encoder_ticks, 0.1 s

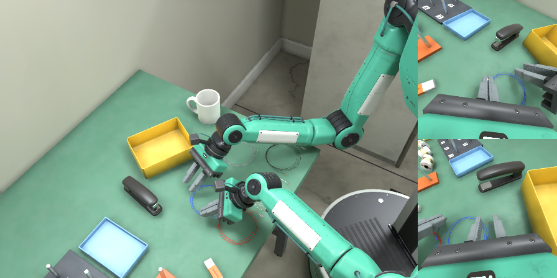R joints 18 -6 3 93 9 -68 159, 717 -181 33, 68 22 -70, 30 -95 0, 26. L joints 56 13 -81 84 -164 58 62, 699 -71 43, 69 -25 -68, -35 -94 0, 1. Torso joints 680. Camera 785 484 1053, -13 -62 -78, -96 27 -6
2255,1974,2083,3110,2147,1278,3854,26,2680,2195,1130,3000,177,2712,2749,1,680

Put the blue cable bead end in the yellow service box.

2252,1970,2084,3100,2133,1296,3859,14,2680,2195,1130,3000,178,2712,2749,0,680
